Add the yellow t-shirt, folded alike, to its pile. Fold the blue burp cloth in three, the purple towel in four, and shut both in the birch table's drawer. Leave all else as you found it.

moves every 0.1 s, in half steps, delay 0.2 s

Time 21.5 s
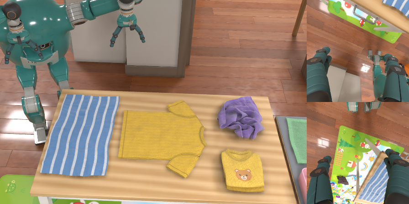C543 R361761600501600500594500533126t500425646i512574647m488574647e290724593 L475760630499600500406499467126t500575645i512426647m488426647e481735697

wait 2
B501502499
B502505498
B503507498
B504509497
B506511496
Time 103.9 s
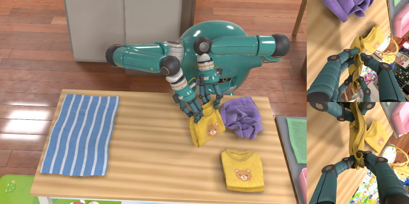C543 R544760508544587476557453433003t500488644i512505647m488510646e467735570 L563761524521586453561451438002t500512645i512494647m488492646e624715560

R523498485497514497500 L531498475497512497500i500527484
R523498483495516496500 L532498471495514496500
R525498484493516495500 L535498470493516495500
R526500482493518495500 L537498469493518495500e548518482
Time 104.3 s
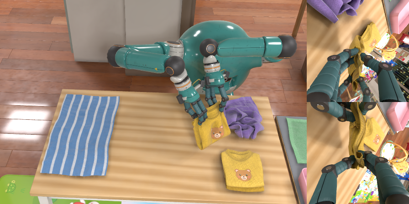C543 R549760505544585470550450430002t500488644i512505647m488510646e469735568 L569761519519584449555448435002t500511645i512494647m488492646e630715559

R529500481494518498500 L538498467495520496500e551524479
R529498479494518498500 L539500464495518496500
R529498479493518495500 L537498463493518497500
R529500479493520495500 L537498463493518497500
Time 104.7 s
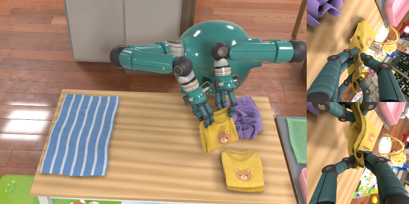C543 R555759500541582461540445426002t500488643i512505647m488510646e472733566 L576760511514581443543443430001t500511645i512494647m488492646e640718556

R530500477493520497500 L537500463493518495500t500467479e550520493
R531500475493518497500 L536500462493518495500e547530488
R528500476493516497500e527500478 L534500461494518498500e547530490
R526502476494516498500e528502476 L534500461494516498500
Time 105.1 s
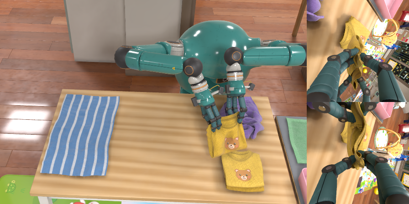C543 R561759495537579451527440424002t500489643i512505647m488510646e477732562 L584760503508577437532438428001t500511645i512494647m488492646e651721554

R526504476494516498500e529498479 L531502463493516497500
R526504478494516500500 L529504462492516499500
R525506479494516500500 L529508464494514500500
R524508477494514498500 L528510466496514499500
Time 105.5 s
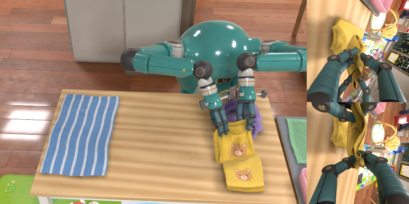C543 R567760489532576443517437425002t500489643i512505647m488510646e483731557 L591760494501574433522434428001t500511645i512494647m488492646e661726553

R521512478494512498500 L525510467496514499500
R520514480496512500500 L523510468494512500500
R520512480496512500500 L520512469494510500500
R518512481496510500500 L519512471496510499500
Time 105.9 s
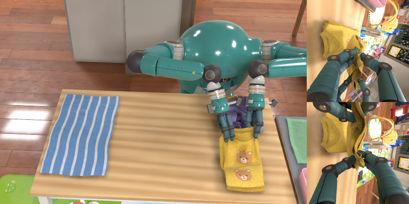C543 R572762484526573437508434426001t500489643i512505647m488510646e490731553 L597762487494572431514432428001t500511645i512494647m488492646e669730553

R515514482496508499500 L517512472498510499500
R515514482496508499500 L516512474497508501500
R513512483497508501500 L515512478496506500500
R509510486497506501500 L511510481496506499500
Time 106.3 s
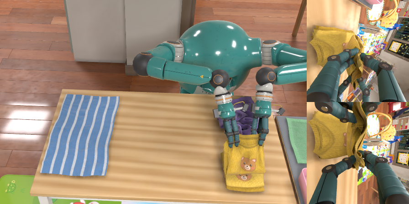C543 R576764480521571433503431427001t500489643i512505647m488510646e496731550 L601765480489570430508430429001t500511645i512494647m488492646e673734553

R507510488498506499500 L510510485498506499500
R505506493 L506506489
R503502499
hold
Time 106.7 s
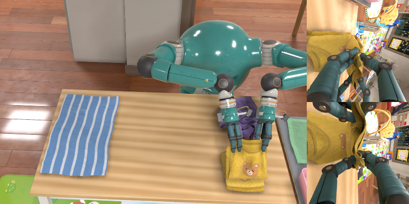C543 R578767477518571431499430428001t500489643i512505647m488510646e500732548 L603768476486569429505429430001t500511645i512494647m488492646e676737553

hold
L500500500
hold
R499504497498500499500 L499504497498500499500
R498508495 L500508494
R498512493497500501500 L500512494498500499500
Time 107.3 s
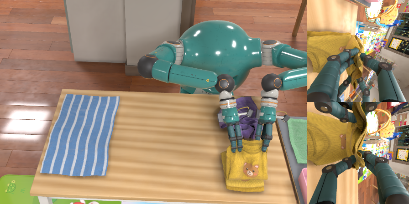C543 R579767477518570431499430428001t500489643i512505647m488510646e500732548 L603768476486569429505429430001t500511645i512494647m488492646e676737553

R498512495 L500512494
R499514497 L500514496
R499514497 L499514497
R500516500 L499516502
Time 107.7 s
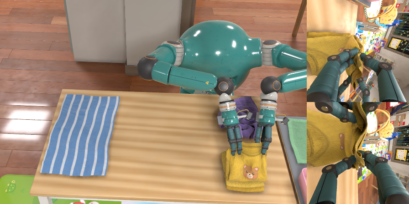C543 R578769475518569430500429429001t500489643i512505647m488510646e500733547 L603770475486568428505428431001t500511645i512494647m488492646e676738553

R500516504e497500501 L500516504e506500502
R499518508e497500501 L502518505
R498518510503500499500e497500501 L501518509502500501500
R498520510504500500500e498504499 L500520511504500500500
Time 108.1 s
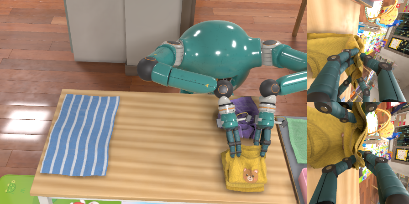C543 R578773476518569430500429429001t500489643i512505647m488510646e500734547 L603774475486568428505428431001t500511645i512494647m488492646e676739552

R500518511504500500500 L500518511504500500500
R500520513506500500500 L503520510504500500500
R500518511508500501500 L503518510506500500500
R501518509508500501500 L501518509508500501500
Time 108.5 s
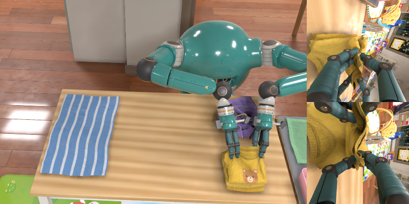C543 R578777478518571432499431427001t500489643i512505647m488510646e499735547 L603778478486570430505430429001t500511645i512494647m488492646e677741552

R501518509511500500500 L501518509511500500500
R499518508513500500500 L500518506513500500500
R499516508513500500500 L500516506513500500500
R500514506513500500500 L500514506513500500500
